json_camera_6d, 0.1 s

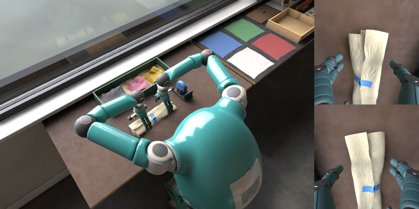R 36 13 1332, 2 61 79, 65 59 -47, 110, tips 0 -64 145, 12 63 147, -12 63 147. L -90 103 1266, 4 60 80, -65 -59 48, 109, tips 0 63 146, 12 -63 147, -12 -63 147. Base. Camera 1119, -2 -60 -80
{"right": {"position": [0.036, 0.013, 1.332], "rotation": [0.757, -0.528, 0.384, 0.653, 0.591, -0.474], "gripper": 0.110, "thumb": [0.000, -0.064, 0.145], "index": [0.012, 0.063, 0.147], "middle": [-0.012, 0.063, 0.147]}, "left": {"position": [-0.090, 0.103, 1.266], "rotation": [-0.759, 0.535, -0.371, -0.650, -0.591, 0.477], "gripper": 0.109, "thumb": [0.000, 0.063, 0.146], "index": [0.012, -0.063, 0.147], "middle": [-0.012, -0.063, 0.147]}, "base": [0.000, 0.000, 0.000]}

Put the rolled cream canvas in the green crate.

{"right": {"position": [0.036, 0.022, 1.343], "rotation": [0.757, -0.528, 0.385, 0.653, 0.591, -0.474], "gripper": 0.106, "thumb": [0.000, -0.060, 0.146], "index": [0.012, 0.061, 0.147], "middle": [-0.012, 0.060, 0.147]}, "left": {"position": [-0.089, 0.113, 1.277], "rotation": [-0.759, 0.535, -0.370, -0.650, -0.592, 0.477], "gripper": 0.106, "thumb": [0.000, 0.060, 0.146], "index": [0.012, -0.061, 0.147], "middle": [-0.012, -0.061, 0.147]}, "base": [0.000, 0.000, 0.000]}
